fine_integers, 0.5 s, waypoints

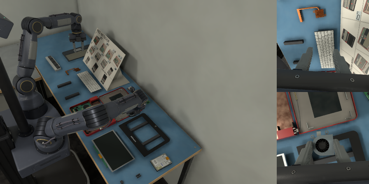R 535 -238 99, 6 38 -92, 99 -16 0, 44. L 484 381 207, -8 -16 -98, 98 -20 -4, 44. Base. Camera -8 -1016 1160, 44 58 -68, 83 -56 5
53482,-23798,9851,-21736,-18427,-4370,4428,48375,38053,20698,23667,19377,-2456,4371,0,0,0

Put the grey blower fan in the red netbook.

47916,-15512,9704,-15825,-23056,-3147,3648,47148,41018,16188,28924,13539,-340,4371,3,0,1
